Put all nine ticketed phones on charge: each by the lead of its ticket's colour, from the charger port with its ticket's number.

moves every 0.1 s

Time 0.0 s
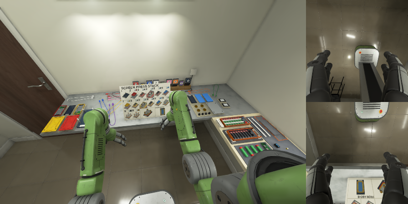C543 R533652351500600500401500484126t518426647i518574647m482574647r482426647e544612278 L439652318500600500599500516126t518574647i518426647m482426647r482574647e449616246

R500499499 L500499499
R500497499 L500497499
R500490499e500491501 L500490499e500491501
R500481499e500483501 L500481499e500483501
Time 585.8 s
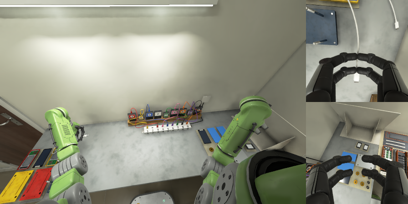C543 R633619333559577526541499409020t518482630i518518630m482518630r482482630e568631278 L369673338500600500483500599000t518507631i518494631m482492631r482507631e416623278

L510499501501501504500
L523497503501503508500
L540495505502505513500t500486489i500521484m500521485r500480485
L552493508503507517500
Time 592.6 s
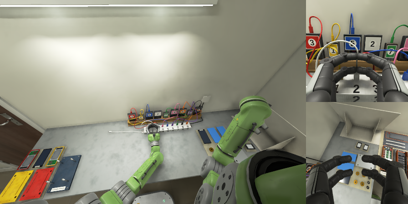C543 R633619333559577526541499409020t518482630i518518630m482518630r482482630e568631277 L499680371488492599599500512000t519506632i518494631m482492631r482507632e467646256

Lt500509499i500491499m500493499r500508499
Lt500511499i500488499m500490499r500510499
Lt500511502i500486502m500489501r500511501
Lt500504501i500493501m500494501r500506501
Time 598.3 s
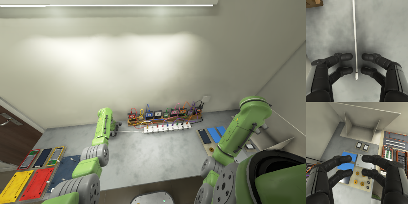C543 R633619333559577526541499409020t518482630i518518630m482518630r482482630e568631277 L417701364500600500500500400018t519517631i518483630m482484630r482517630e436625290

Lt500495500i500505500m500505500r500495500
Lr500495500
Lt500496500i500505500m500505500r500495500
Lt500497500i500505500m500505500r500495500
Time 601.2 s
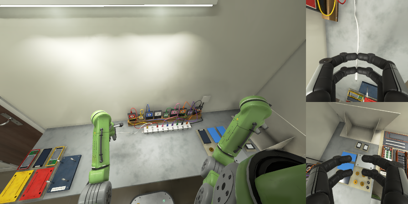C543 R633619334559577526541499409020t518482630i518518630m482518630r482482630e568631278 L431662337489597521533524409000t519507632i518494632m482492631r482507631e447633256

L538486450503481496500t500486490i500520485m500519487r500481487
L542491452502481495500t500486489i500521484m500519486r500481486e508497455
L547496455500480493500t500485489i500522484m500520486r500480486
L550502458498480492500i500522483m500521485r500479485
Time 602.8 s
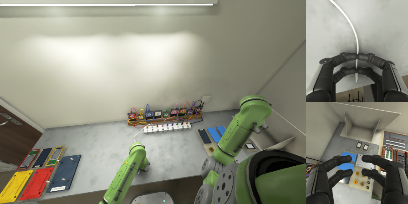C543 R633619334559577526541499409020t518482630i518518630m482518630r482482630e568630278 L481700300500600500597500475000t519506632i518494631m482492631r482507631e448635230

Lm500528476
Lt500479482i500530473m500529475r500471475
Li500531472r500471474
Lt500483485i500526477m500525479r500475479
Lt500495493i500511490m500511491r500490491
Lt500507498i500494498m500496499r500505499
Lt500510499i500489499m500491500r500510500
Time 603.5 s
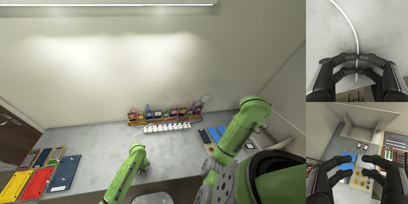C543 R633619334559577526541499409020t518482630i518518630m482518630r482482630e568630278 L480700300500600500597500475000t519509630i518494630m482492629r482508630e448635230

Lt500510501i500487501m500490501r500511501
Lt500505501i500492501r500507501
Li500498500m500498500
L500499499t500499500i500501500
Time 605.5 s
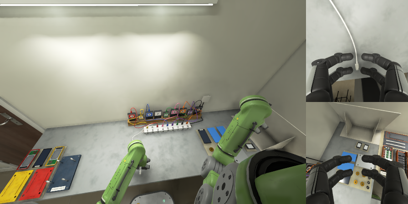C543 R633619334559577526541499409020t518482630i518518630m482518630r482482630e568630278 L480693300500600500600500497017t519516630i518484630m482483630r482516630e448631230

L499516498500494500500
L499515499
L500512499
L499510499
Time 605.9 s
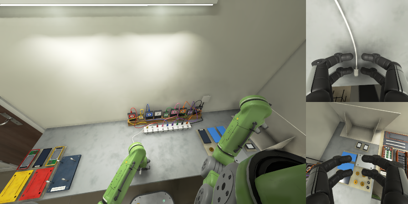C543 R633619334559577526541499409020t518482630i518518630m482518630r482482630e568630278 L480698300500600499600500502017t519516630i518484630m482483630r482516630e448633230

L499507499
L500504499
L499503498
Lr500501501
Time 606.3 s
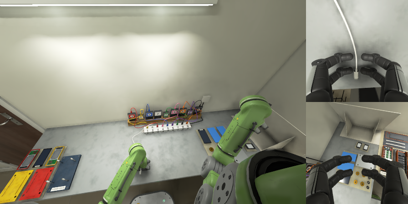C543 R633619334559577526541500409020t518482630i518518630m482518630r482482630e568630278 L480701300500600500600500502016t519516630i518484630m482483630r482516630e448633230

Lt500501501i500499501m500500501
L499502498500500500500t500499501i500502501m500502501r500498501
Lt500496501i500504501m500504501r500496501
Lm500505500
Lt500496500i500505500m500505500r500495500
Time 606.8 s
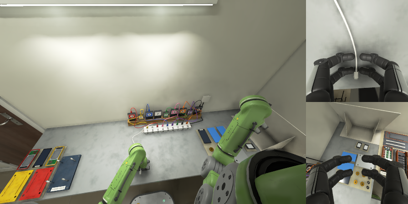C543 R633619334559577526541499409020t518482630i518518630m482518630r482482630e568630278 L480701300500600500600500502010t519513630i518487630m482487630r482513630e448633230

Lt500497500i500505500m500505500r500495500
Lt500497500i500505500m500504500r500495500
Lt500497501i500504501m500504501r500496501
Lt500497501i500504501m500504501r500499501
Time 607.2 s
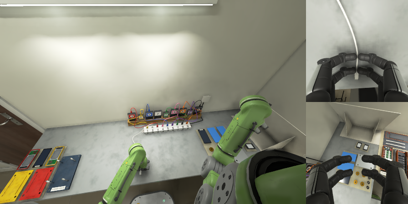C543 R633619334559577526541499409020t518482630i518518630m482518630r482482630e568630278 L480701300500600500600500502000t519509631i518492631m482491631r482508631e448633230

Lt500496500i500505500m500499500r500501500
Lt500496500i500505500
Lt500498500i500503500
Lt500497497i500507496m500507497r500493497
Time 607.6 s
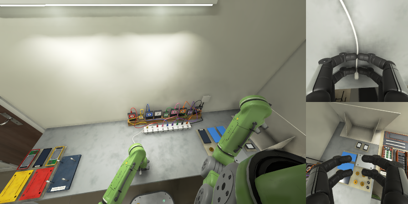C543 R633619334559577526541500409020t518482630i518518630m482518630r482482630e568630278 L480700300500600501600500502000t519507631i518493631m482490630r482509630e448633230

Lt500496497m500508497
Lt500497497
Lt500497498i500506497m500506498r500495498
hold
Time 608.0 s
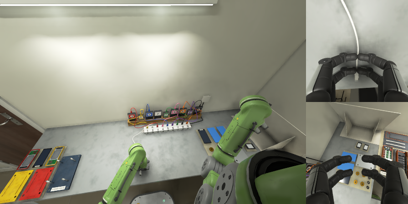C543 R633619334559577526541499409020t518482630i518518630m482518630r482482630e568630278 L480701300500600500600500502000t519508630i518494630m482492630r482508630e448633230

hold
L499500498
L499496498
L499490499
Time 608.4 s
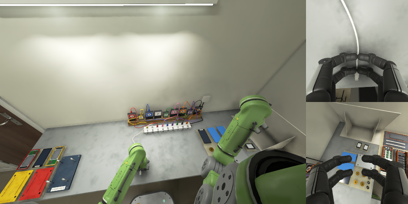C543 R633619334559577526541499409020t518482630i518518630m482518630r482482630e568630278 L480700299500600500600500502000t519508631i518494631m482493631r482508631e448633229

L500483499t500496498m500506497r500494497
L500477499t500495497i500507496m500507496r500493496
L500473500501500499500i500508496r500492496
L501468503506503494500t500494497i500509495m500509495r500491495
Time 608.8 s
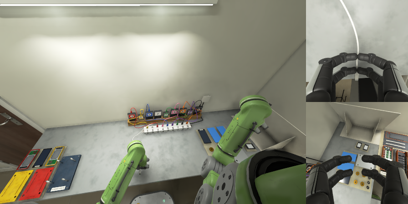C543 R633619334559577526541499409020t518482630i518518630m482518630r482482630e568630278 L480690300501600501600499502000t519508631i518494631m482493631r482508631e448630229

L501463507512506488500t500494496i500510494m500509494
L503460513517508483500t500493496m500510494r500490494
L505461519521509481500t500493495i500511493m500511493r500489493
Re500499500 L507463523523508482500t500492495i500512493m500512493r500488493e500508478
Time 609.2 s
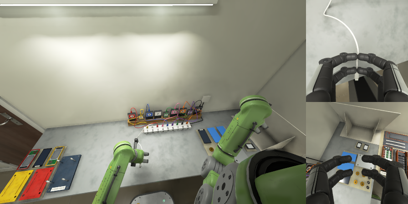C543 R633619334559577526541499409020t518482630i518518630m482518630r482482630e568630278 L483674307526593525596477487000t519508631i518494631m482493631r482508631e446629220

L507464526525507483500t500491494i500513492m500513492r500487492
L509466528526506483500i500514491
L509467528526506484500t500490494m500514491r500486491
L509468528527504485500t500490493i500515490m500515490r500485490
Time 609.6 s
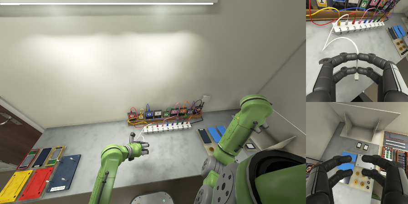C543 R633618334559577526541499409020t518482630i518518630m482518630r482482630e568629278 L487658319548571552588464468000t519508631i518494631m482493631r482508631e447632213

L509468527528503486500t500489493i500516489m500516490r500484490
L510469528529501487500t500489492i500517488m500517489r500483489
L511471530529500488500t500488492i500518488
L514474535530498490500t500488491i500518487m500518487r500482487
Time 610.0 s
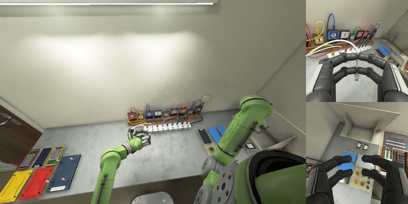C543 R633618334559577526541500409020t518482630i518518630m482518630r482482630e568629278 L492645333558536573581466452000t519508631i518494631m482493631r482508631e448636211

L517477540530496491500t500487491i500519487m500519487r500481487
L520484546529492492500t500487490i500520486m500520486r500481486
L523491552526488494500t500486490i500520485r500480486
L524498552521485497500i500521485m500521485r500479485
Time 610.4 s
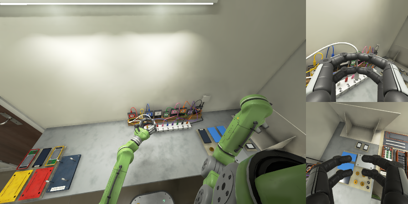C543 R633618334559577526541499409020t518482630i518518630m482518630r482482630e568629278 L500638353550500587585477452000t519507631i518494631m482493631r482508631e447643222

L524501550516484500500t500485489i500522484m500521484r500478484
L522502543512484501500i500522483m500522484
L519500535508485502500t500484488i500523482m500523483r500477483e520475541
L515501529505485503500m500523482r500477482
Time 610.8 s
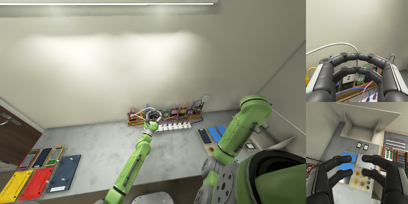C543 R633619334559577526541499409020t518482630i518518630m482518630r482482630e568630277 L507638371529486595594485469000t519507631i518494631m482493631r482508631e453640240

L513503529503485504500t500483487i500524481m500524481r500476481
L513506534503482506500i500525480m500525481r500475481
L512507540502477508500m500525480r500475480
L509509537500477508500t500482486i500526479m500526479r500474479
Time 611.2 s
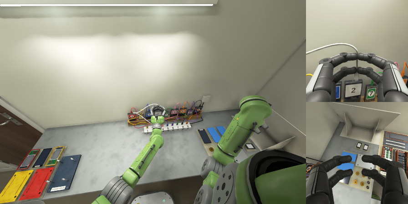C543 R633619334559576526541499409020t518482630i518518630m482518630r482482630e568630278 L511641386503483599600495496000t519507631i518494631m482493631r482508631e466634259

L505511530499481507500i500527478
L501512519499488505500t500482485i500527477m500527478r500473478
L499511510t500481485i500528477m500528477r500472477
L498508503t500481484i500528476m500528476r500472476
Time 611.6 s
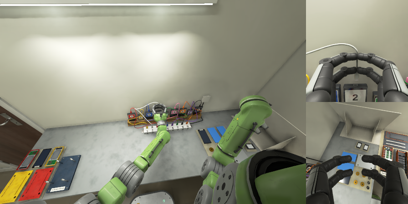C544 R633619333559577526541499409020t518482630i518518630m482518630r482482630e567630277 L510646393490484598599501510000t519507631i518494631m482493631r482508631e475629271

L498503500t500480484i500529475m500529475r500471475
Lt500480483i500529474
Lm500530474r500470474
Lt499479482i500530473m500530473r500470473
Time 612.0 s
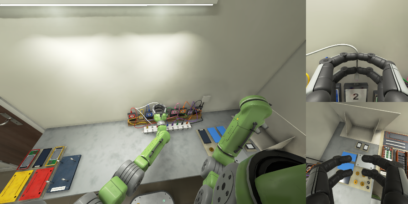C543 R633619333559577526541499409020t518482630i518518630m482518630r482482630e567630277 L511647394490484598599500510000t519507631i518494630m482493631r482508631e476629273

Li500530472m500531472r500469472
L499499498i500531472
Lt501478481i500531471m500531471r500468471
Li500532470m500532470r500468470
